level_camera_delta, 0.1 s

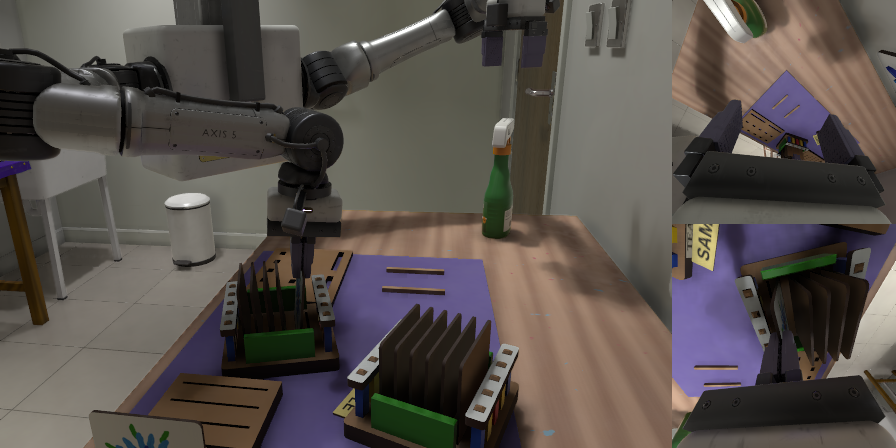R -56 283 665, -9 100 -1, -99 -9 -13, 2. L 312 35 989, 0 100 0, 39 0 -92, 94. Base. Camera 413, -1 32 95, 100 3 0

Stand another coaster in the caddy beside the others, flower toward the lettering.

R497503500500500498498 L500500500 B500500500
